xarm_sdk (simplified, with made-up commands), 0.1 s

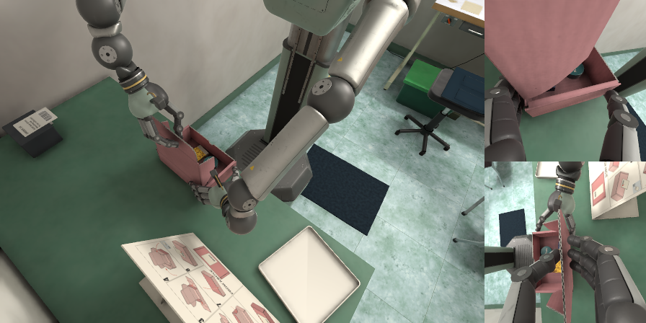R 627 -10 1031, -5 53 -85, 100 -3 -8, 8, tips 0 -14 145, 23 12 146, 0 11 147, -23 13 146. L 572 78 833, -39 -73 -56, -91 39 13, 126, tips 0 74 145, 23 -72 147, 0 -72 147, -23 -72 147. Base. Camera 867 364 1577, -46 -30 -84, -63 78 7
right.set_servo_cartesian([627.3, -9.7, 1031.3, -174.4, -31.9, 85.2])
right.set_gripper_position(52)
right.move_thumb(0.0, -14.1, 144.9)
right.move_index(23.0, 12.2, 146.5)
right.move_middle(0.0, 11.2, 146.6)
right.move_ring(-23.0, 13.2, 146.3)
left.set_servo_cartesian([571.5, 78.1, 832.7, 167.3, -54.9, -102.5])
left.set_gripper_position(850)
left.move_thumb(0.0, 73.7, 145.1)
left.move_index(23.0, -72.2, 146.7)
left.move_middle(0.0, -72.3, 146.7)
left.move_ring(-23.0, -71.9, 146.5)
base.move(0.0, 0.0, 0.0)

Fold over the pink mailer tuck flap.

right.set_servo_cartesian([627.3, -9.8, 1031.3, -174.4, -31.9, 85.2])
right.set_gripper_position(0)
right.move_thumb(0.0, -9.1, 144.9)
right.move_index(23.0, 7.2, 146.5)
right.move_middle(0.0, 6.2, 146.6)
right.move_ring(-23.0, 9.2, 146.3)
left.set_servo_cartesian([571.4, 78.0, 832.7, 167.3, -54.9, -102.5])
left.move_thumb(0.0, 74.1, 144.5)
left.move_index(23.0, -72.0, 146.8)
left.move_middle(0.0, -72.2, 146.8)
base.move(0.0, 0.1, 0.0)
